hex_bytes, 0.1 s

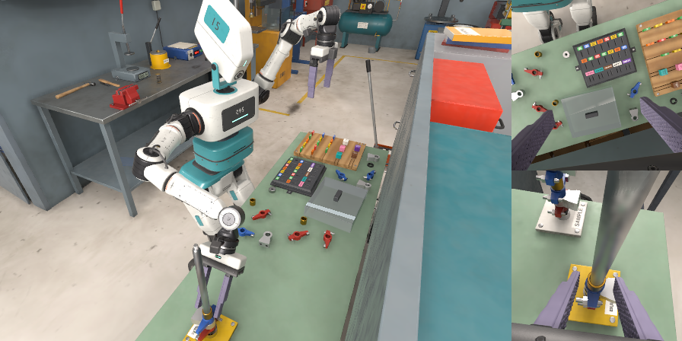R -132 789 459, -26 81 -53, -90 0 44, 51. L 249 424 1149, -1 100 1, 59 0 81, 128. Base. Camera 917, 0 58 82, 100 0 0

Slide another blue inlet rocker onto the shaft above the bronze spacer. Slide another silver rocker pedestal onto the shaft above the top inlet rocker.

7B480173782D8007C69A57BB89989780983C6D9500800800800
